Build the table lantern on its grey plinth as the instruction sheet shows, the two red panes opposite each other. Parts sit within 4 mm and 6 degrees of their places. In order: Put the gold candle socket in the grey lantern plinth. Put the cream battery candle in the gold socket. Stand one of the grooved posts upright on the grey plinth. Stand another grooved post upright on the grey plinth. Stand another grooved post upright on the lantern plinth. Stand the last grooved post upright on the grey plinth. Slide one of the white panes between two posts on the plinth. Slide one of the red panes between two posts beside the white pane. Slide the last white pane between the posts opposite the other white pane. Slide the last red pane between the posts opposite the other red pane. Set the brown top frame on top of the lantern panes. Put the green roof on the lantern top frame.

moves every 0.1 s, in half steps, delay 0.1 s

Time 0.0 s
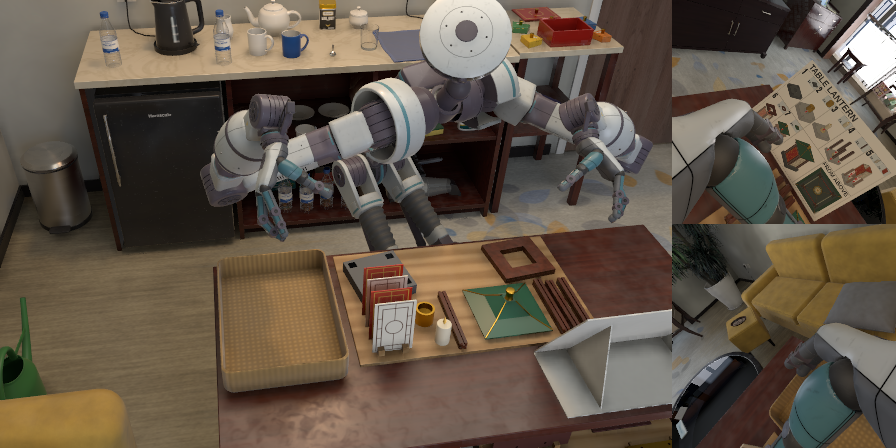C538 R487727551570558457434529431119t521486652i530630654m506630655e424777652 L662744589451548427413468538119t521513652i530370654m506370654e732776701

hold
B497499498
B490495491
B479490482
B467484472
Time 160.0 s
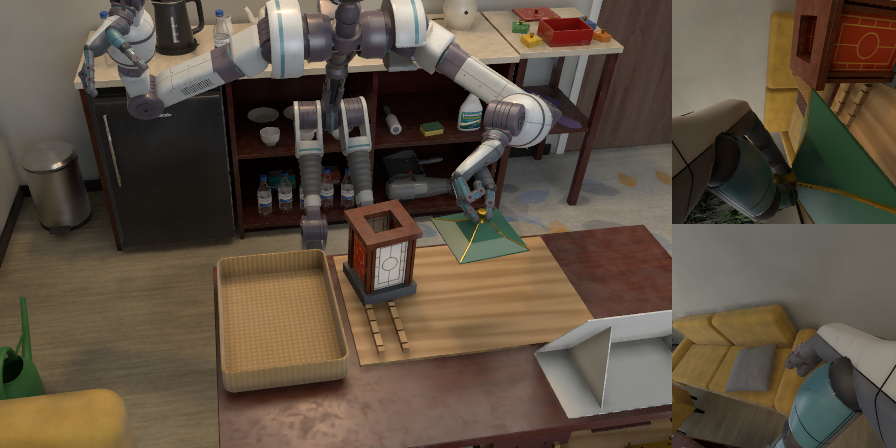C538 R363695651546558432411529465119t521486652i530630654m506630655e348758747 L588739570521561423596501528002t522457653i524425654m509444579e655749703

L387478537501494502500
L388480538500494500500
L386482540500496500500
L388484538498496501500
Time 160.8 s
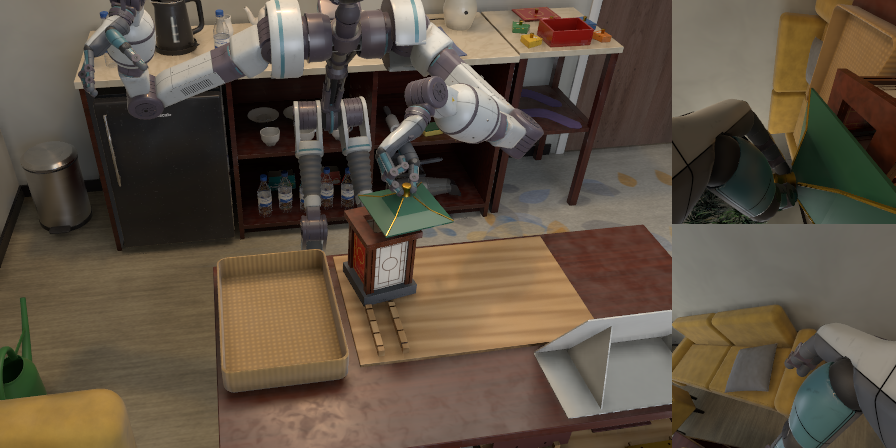C538 R363695651545558432411529465119t521486652i530630654m506630655e348758747 L545733584526560425594502534002t522457653i524425654m509444579e637753684

L460518516
L480520509
L491518504500500500500
L496516501
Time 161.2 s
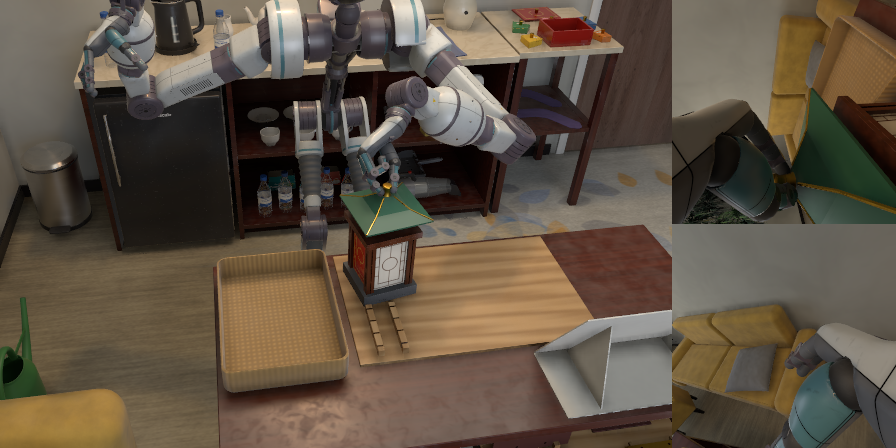C538 R363695651546558432411529465119t521486652i530630654m506630655e348758747 L535736587527561425593503535002t522457653i524425654m509444579e632755681

L498514501
L500512500
L501510502
L500508500
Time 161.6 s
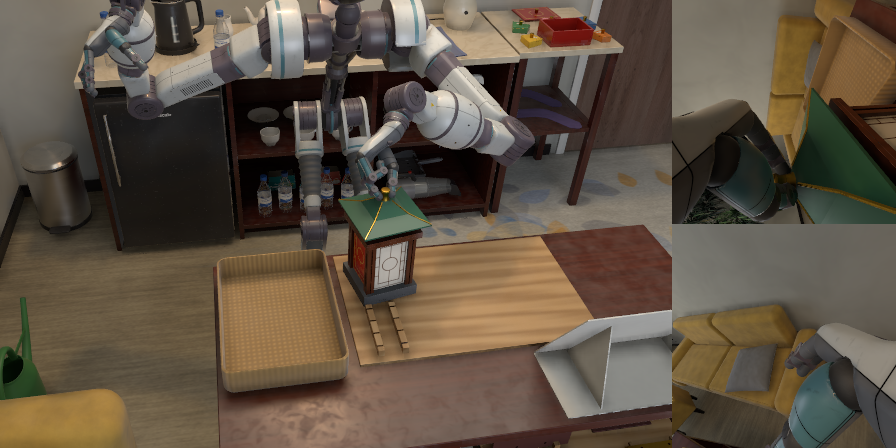C538 R363695651546558432411529465119t521486652i530630654m506630655e348758747 L535739587527561425593503535002t522457653i524425654m509444579e632757682

hold
hold
hold
L498502504500498500500
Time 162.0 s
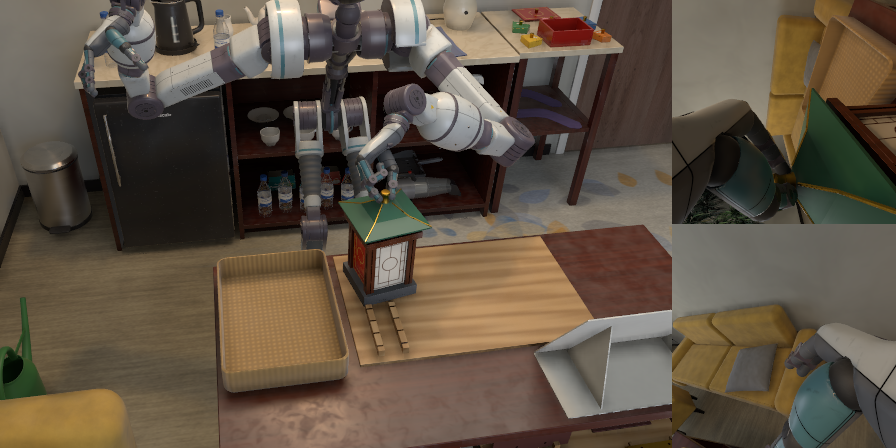C538 R363695651546558432411529465119t521486652i530630654m506630655e348758747 L535741587527561425593503535002t522457653i524425654m509444579e632758682

L498506504
L498510504
L498512501
L498514501
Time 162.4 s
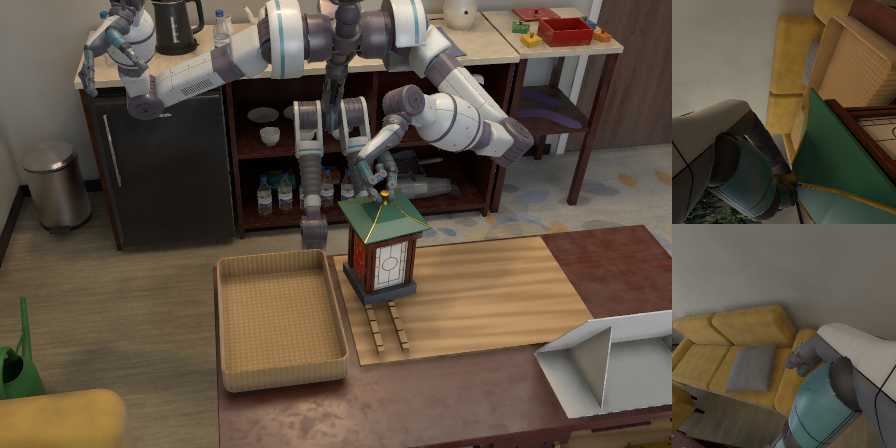C538 R363695651546558432411529465119t521486652i530630654m506630655e348758747 L534742588527561426593503536002t522457653i524425654m509444579e632758683

L500514500
L500512500
L501512502
hold
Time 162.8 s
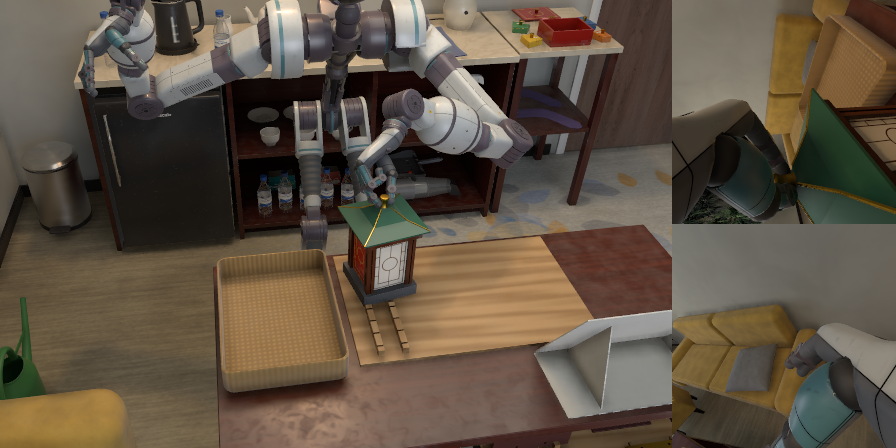C538 R363695651546558432411529465119t521486652i530630654m506630655e348758747 L534745588527561426593503536002t522457653i524425654m509444579e632760684

hold
L500502500
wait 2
Lt501490497i502510497
L500500500t501500500i500501500
Lt500501500i500499500
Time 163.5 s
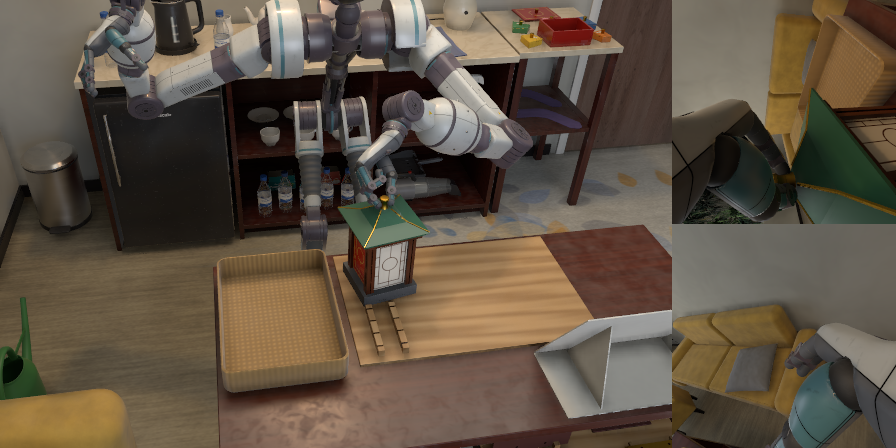C538 R363695651546558432411529465119t521486652i530630654m506630655e348758747 L534746588527561425593503536003t521458653i524424655m509444579e632761684

L499498498
L499496498t500500499i500499500
L500490500t500501500
L498472508t500505500i499495500m500500501
L494454519t500504500i499497499m500500502
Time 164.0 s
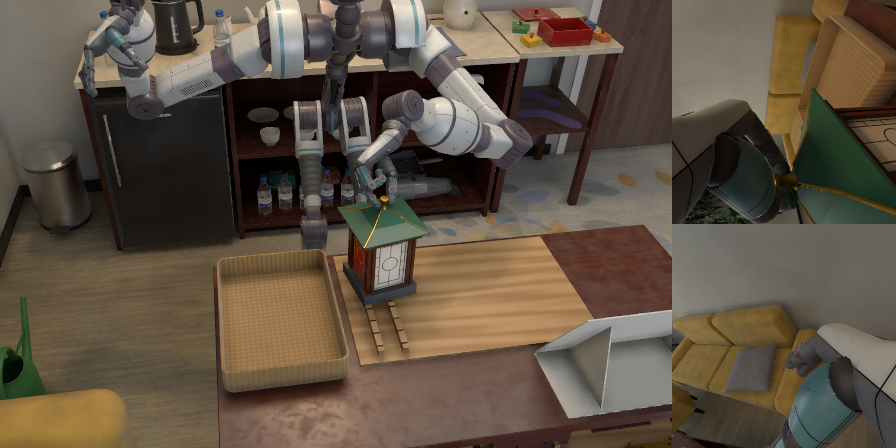C538 R363695651546558432411529465119t521486652i530630654m506630655e348758747 L534745588527561426593503536006t521459653i524422655m509444579e632760684

L481444547t500507500i499495499m500500502
L472446573t500508500i499493500m500503506
L466450589t501509500i499491500m500501505
L466458592t500510500i499490500m500500508
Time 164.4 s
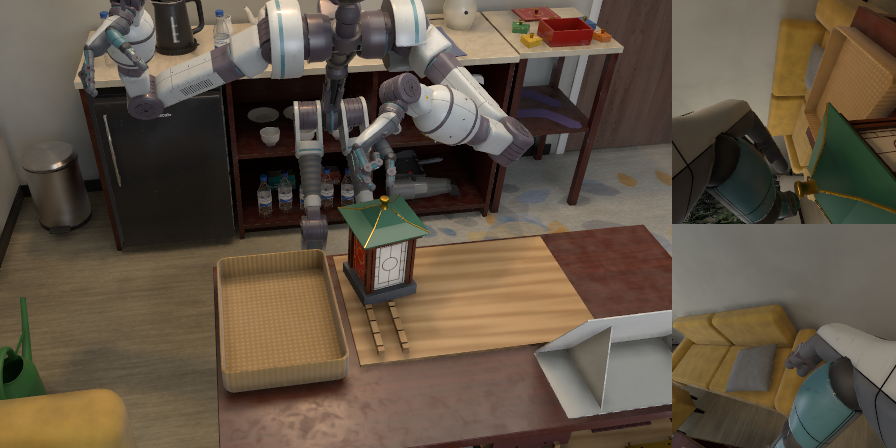C538 R363695651546558432411529465119t521486652i530630654m506630655e348758747 L531735596527561425593503536017t521467653i523416654m509445582e631756681

L470468579t500510500i499490500m500499508
L476476560t500511500i499489500
L488486532t500511500i500490500
L496496512
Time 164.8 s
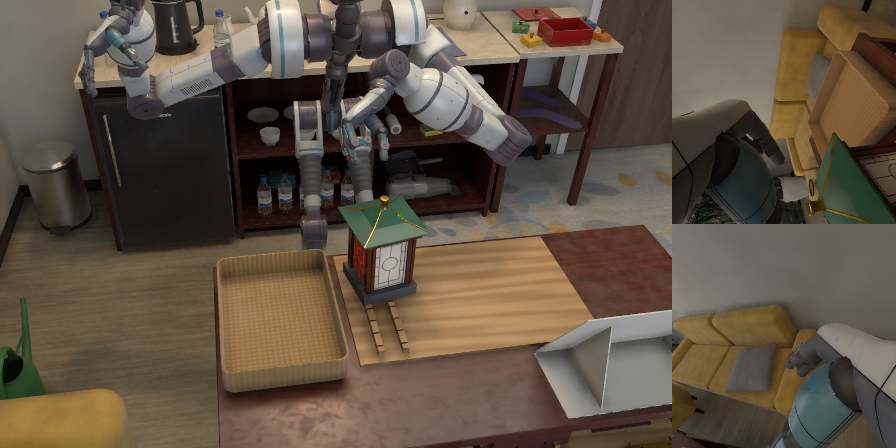C538 R363695651546558432411529465119t521486652i530630654m506630655e348758747 L525728612527560425593503536035t521480653i521402654m509446592e628753677

Li500498500
hold
hold
hold
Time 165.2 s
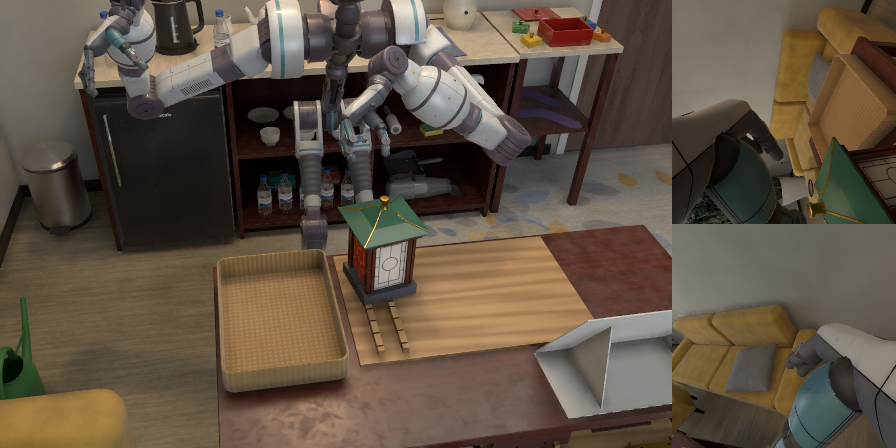C538 R363695651546558432411529465119t521486652i530630654m506630655e348758747 L525727613527561425593503536046t521487653i521397654m509445593e627753676

hold
hold
hold
hold
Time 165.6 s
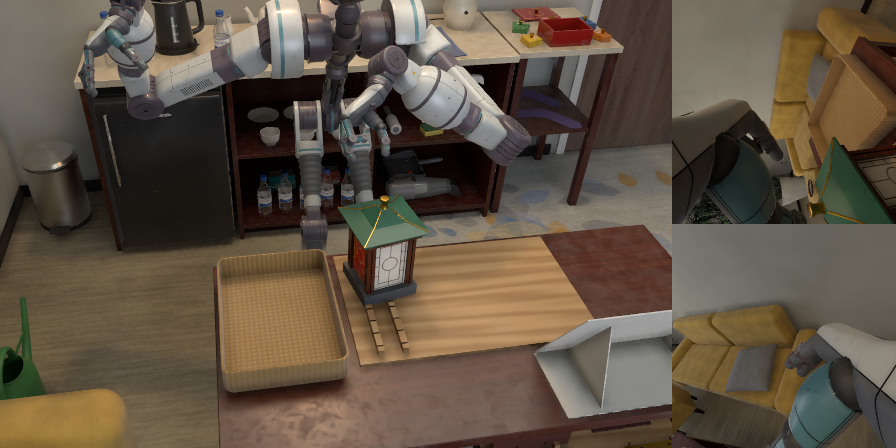C538 R363695651546558432411529465119t521486652i530630654m506630655e348758747 L525727613527561425593502536046t521487653i521397654m509445593e627753676

hold
hold
hold
hold
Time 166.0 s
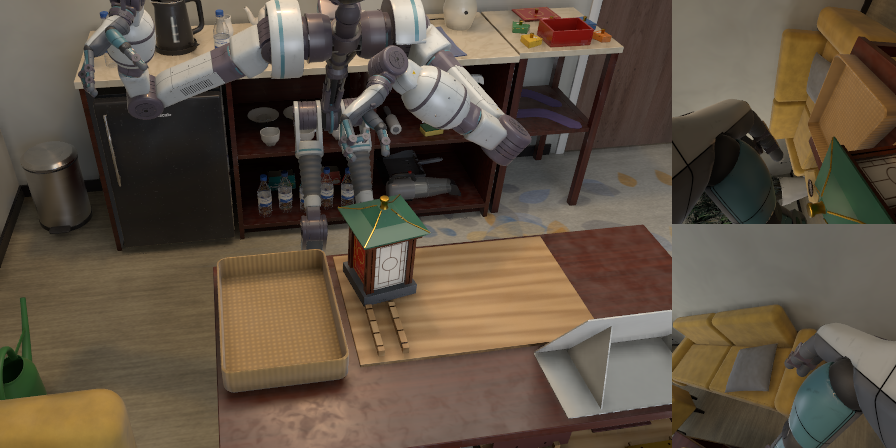C538 R363695651546558432411529465119t521486652i530630654m506630655e348758747 L525727613527561425593502536046t521487653i521397654m509445593e627753676

done
